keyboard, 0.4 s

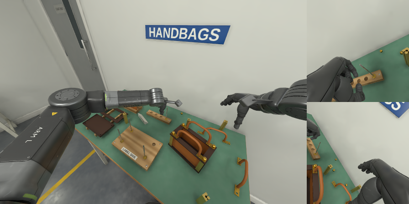R 323 305 313, 1 99 17, 4 -17 98, 96, tips 15 -12 123, 21 106 124, 4 106 125, -13 107 122, -28 104 102. L 62 447 483, 3 100 9, -30 9 -95, 7, tips 17 -31 106, 18 -63 108, 6 -43 74, -10 -40 66, -21 -40 60. Base. Camera 1409, 0 61 79, 100 0 0

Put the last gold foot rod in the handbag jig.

L> d25 f4 w48
